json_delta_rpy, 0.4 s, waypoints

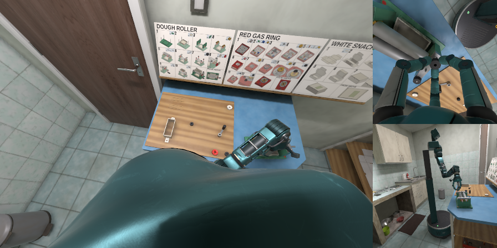R 169 -473 131, 0 0 -100, 22 98 0, 18, tips 0 -17 152, 16 9 152, -15 9 152. Base. Camera 91 -22 812, 45 -16 -88, -34 -94 0

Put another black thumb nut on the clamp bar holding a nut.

{"arm": {"position": {"x": 0.2, "y": 0.8, "z": -4.0}, "rotation": {"roll": -0.1, "pitch": 0.0, "yaw": 0.0}, "grip": 0.02, "thumb": {"thumb_x": 0.0, "thumb_y": 10.2, "thumb_z": -5.0}, "index": {"index_x": -14.8, "index_y": -9.9, "index_z": -8.8}, "middle": {"middle_x": 15.0, "middle_y": -8.4, "middle_z": -8.2}}}
